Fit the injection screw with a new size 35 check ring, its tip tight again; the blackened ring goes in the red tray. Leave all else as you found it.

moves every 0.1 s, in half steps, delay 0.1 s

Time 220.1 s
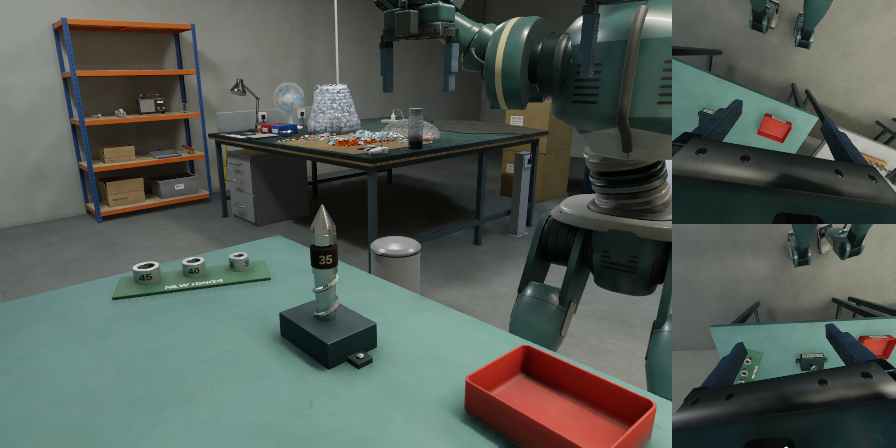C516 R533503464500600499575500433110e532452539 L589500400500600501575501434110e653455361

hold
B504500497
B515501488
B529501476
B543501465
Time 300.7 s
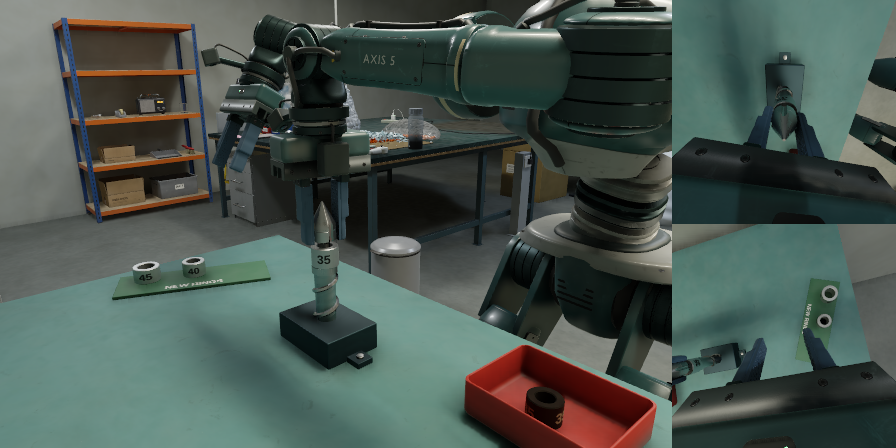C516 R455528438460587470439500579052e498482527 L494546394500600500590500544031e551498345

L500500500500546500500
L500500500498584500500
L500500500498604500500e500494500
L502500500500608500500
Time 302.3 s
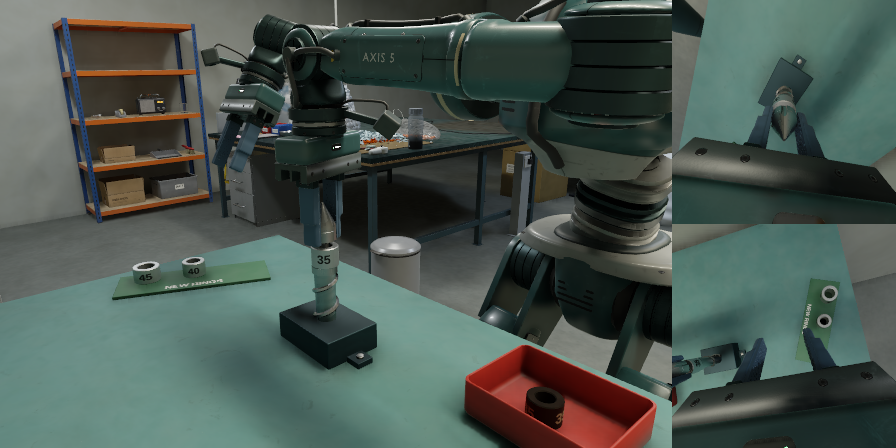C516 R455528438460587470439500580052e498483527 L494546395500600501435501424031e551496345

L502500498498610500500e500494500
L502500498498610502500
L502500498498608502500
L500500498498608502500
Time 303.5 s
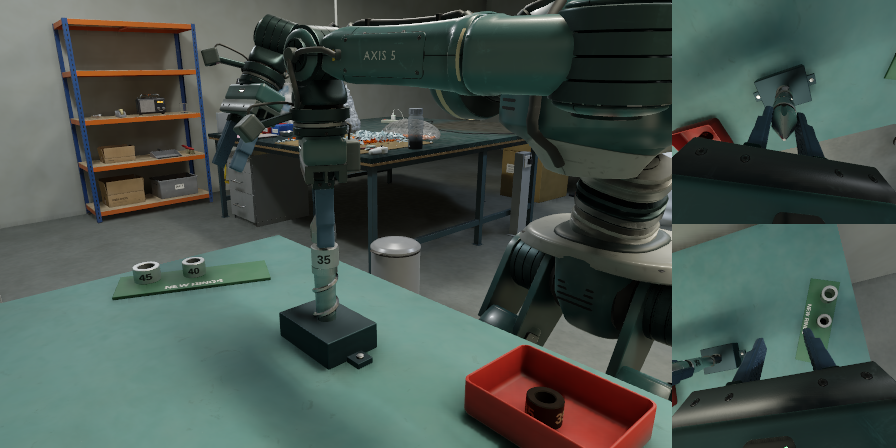C516 R455528438460587470439500580052e498482527 L494547395500600501496499600031e551495345

hold
hold
L500500500498500500511
hold
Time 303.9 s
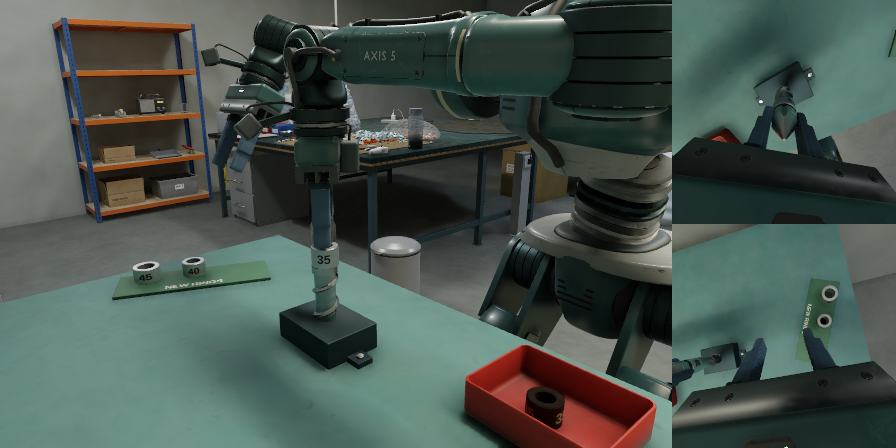C516 R455528438460587470439500579052e498483527 L494547395500600501507499600031e551495345

hold
hold
L500500500500492500500
L500500500500456500500
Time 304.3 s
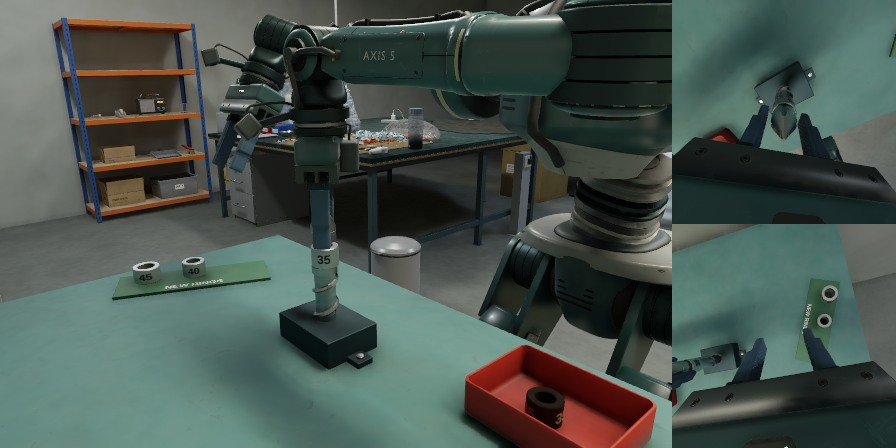C516 R455528438460587470439500579052e498483527 L494547395500600500507500600042e551495345

L500500500500416502500e500494498
L500500500500396502500
L500500498502392500500
L500500500502390500500
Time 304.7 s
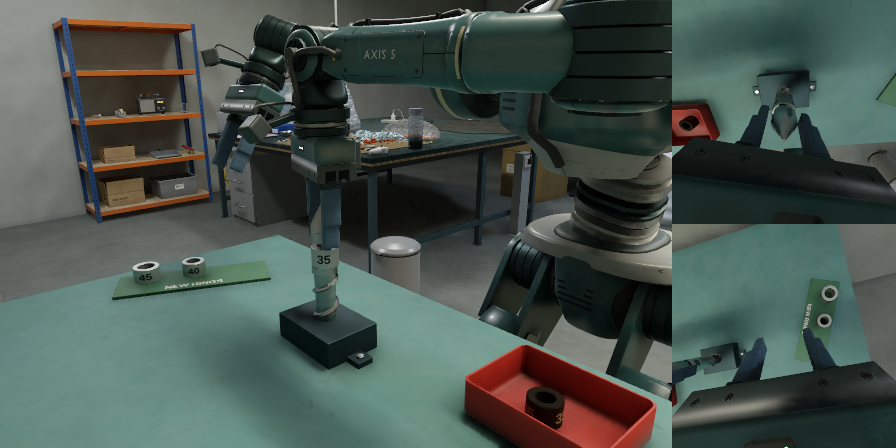C516 R455528438460587470439500579052e498483527 L494547395500600500457500590042e551494345

L500500500500390500500e500498500
L500500500500392500500
L500500500500392500500
L500500500500392500500
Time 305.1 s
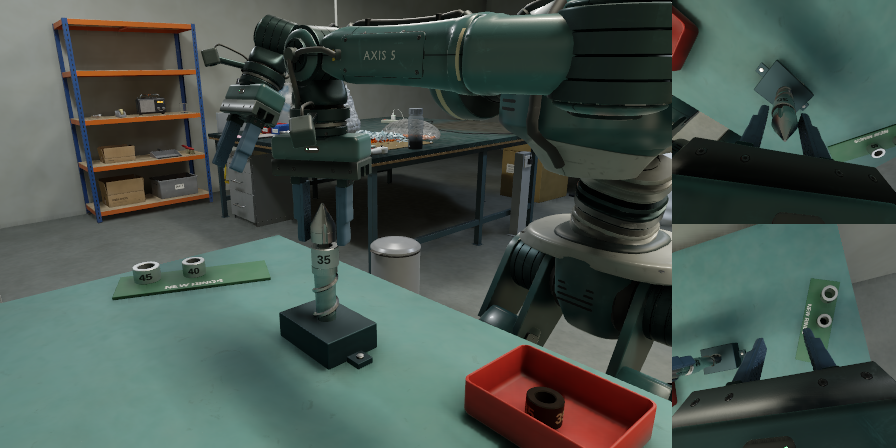C516 R455528438460587470439500580052e498483527 L494547394500600500405500531042e551495345

L500500500500392502500e500502500
L500500500500392502500
L500500500502392500500e498498502
L500500500502392500500
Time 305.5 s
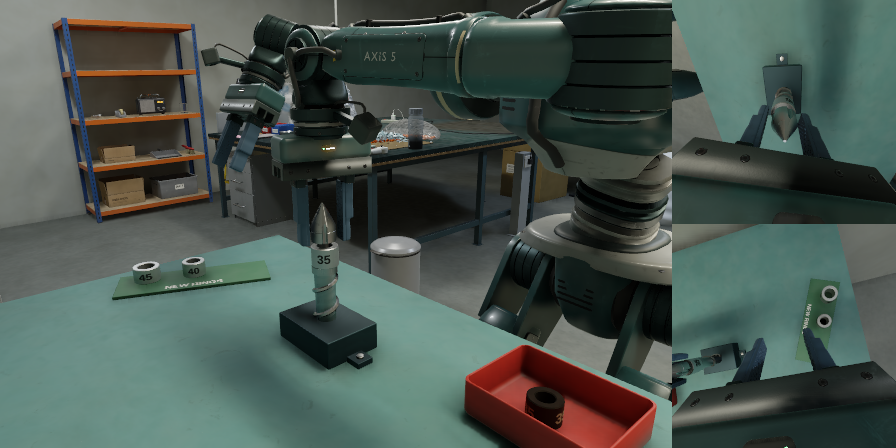C516 R455528438460587470439500579052e498483527 L494547394500600500407500462042e551496345

L500500500500392500500
L500500500500392500500
L500500500500390500500e500496500
L500500500500390502500
